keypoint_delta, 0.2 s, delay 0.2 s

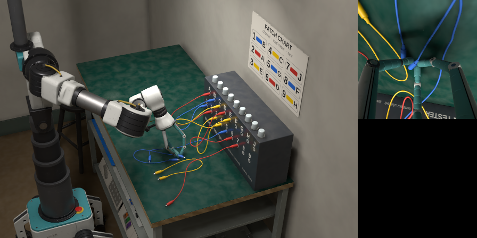R -3 1480 1760, 36 91 -21, 34 7 94, 8, tips 0 -16 198, 4 4 196, -8 5 200. Base. Camera 1489, 0 59 81, 100 0 0

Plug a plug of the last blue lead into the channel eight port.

R501514496496501498499501507t500518494i482487492m525485487 B500500500
